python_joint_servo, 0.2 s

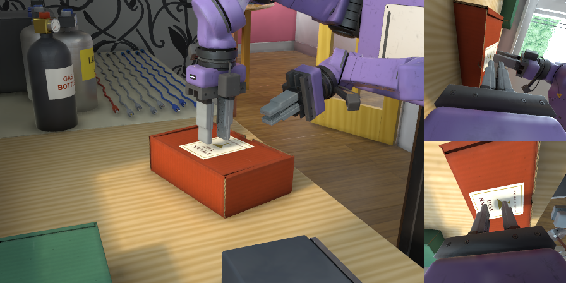R joints 111 11 64 63 -34 -96 -19, 606 -60 826, 3 -1 -100, -100 -6 -3, 30. L joints 86 9 79 115 -117 -136 66, 488 -49 844, 96 5 -28, 28 2 96, 9. Torso joints 570. Base. Camera 1050 607 1119, -51 -78 -36, -84 55 0
right.servo_j([1.930, 0.194, 1.112, 1.102, -0.600, -1.668, -0.339])
right.gripper.move(0.030)
left.servo_j([1.497, 0.158, 1.382, 2.014, -2.047, -2.378, 1.151])
left.gripper.move(0.009)
torso.move(0.570)
base.move(0.000, 0.000, 0.000)

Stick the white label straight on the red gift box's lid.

right.servo_j([1.957, 0.255, 1.096, 1.257, -0.634, -1.608, -0.289])
right.gripper.move(0.034)
left.servo_j([1.474, 0.207, 1.430, 2.122, -1.954, -2.531, 1.223])
